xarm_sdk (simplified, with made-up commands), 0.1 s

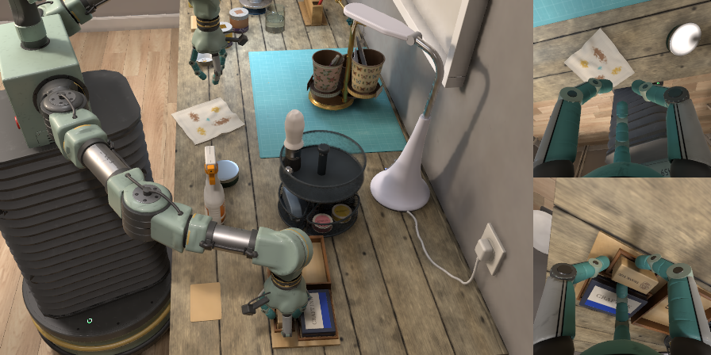R 345 -753 32, 0 0 -100, 36 93 0, 41, tips 0 -28 146, 25 15 146, -25 14 146. L 445 -78 226, 0 0 -100, 0 -100 0, 31, tips 0 24 146, 21 -12 147, -21 -12 147. Base. Camera 44 -1313 1065, 30 66 -69, 91 -42 0
right.set_servo_cartesian([345.4, -753.5, 32.3, 179.9, 0.0, 158.7])
right.set_gripper_position(248)
right.move_thumb(0.0, -28.3, 146.5)
right.move_index(25.4, 14.6, 146.1)
right.move_middle(-24.9, 14.1, 146.3)
left.set_servo_cartesian([444.6, -78.1, 225.8, -179.9, 0.1, 0.0])
left.set_gripper_position(188)
left.move_thumb(0.0, 23.7, 146.5)
left.move_index(20.6, -11.7, 146.9)
left.move_middle(-20.6, -11.7, 146.9)
base.move(0.0, 0.0, 0.0)

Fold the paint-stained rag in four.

right.set_servo_cartesian([345.2, -753.3, 50.9, 179.9, 0.0, 158.7])
right.set_gripper_position(237)
right.move_thumb(0.0, -26.5, 146.6)
right.move_index(23.7, 13.6, 146.1)
right.move_middle(-23.1, 13.3, 146.3)
left.set_servo_cartesian([444.7, -78.3, 225.7, -179.9, 0.1, 0.0])
left.set_gripper_position(189)
left.move_thumb(0.0, 23.6, 146.6)
left.move_index(21.0, -11.8, 147.1)
left.move_middle(-21.0, -11.8, 147.1)
base.move(0.0, 0.1, 0.0)
